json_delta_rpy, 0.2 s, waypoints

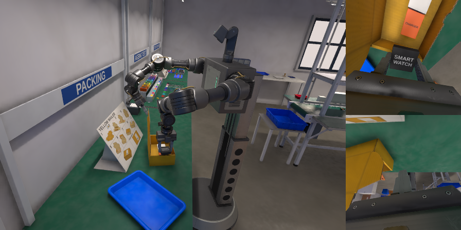R 523 -149 193, -53 19 -83, -11 -98 -15, 0. L 436 199 114, 0 1 -100, -100 -8 0, 57. Base. Camera 610 1115 774, -20 -89 -42, -98 18 8

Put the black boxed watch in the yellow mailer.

{"right": {"position": {"x": -0.4, "y": -0.1, "z": 0.3}}, "left": {"position": {"x": -1.3, "y": -74.2, "z": 5.8}, "rotation": {"roll": -0.5, "pitch": 0.2, "yaw": -5.0}, "grip": 0.50}}
